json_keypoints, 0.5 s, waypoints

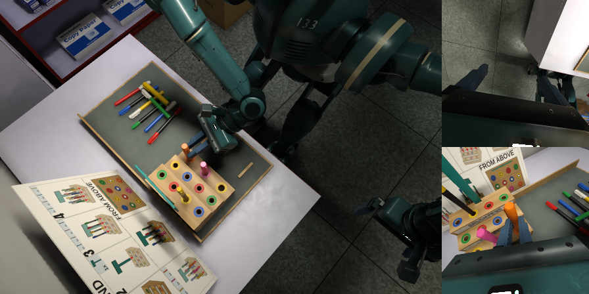R 479 22 109, 77 -29 -57, -35 -94 1, 14. L 337 473 188, 0 0 -100, 0 -100 0, 110. Base. Camera 598 267 824, -24 -25 -94, -70 72 -2
{"right": {"points": [386.4, 57.8, 176.9, 484.9, 38.4, 108.9, 472.9, 6.4, 109.3]}, "left": {"points": [337.3, 473.4, 308.1, 337.6, 408.5, 188.0, 337.3, 538.5, 188.1]}, "base": [0.0, 0.0, 0.000]}

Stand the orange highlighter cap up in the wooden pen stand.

{"right": {"points": [386.7, 58.4, 163.6, 482.3, 31.9, 95.4, 475.1, 13.2, 95.6]}, "left": {"points": [337.2, 473.2, 308.3, 337.5, 408.3, 188.2, 337.2, 538.3, 188.4]}, "base": [-0.1, -0.1, 0.000]}
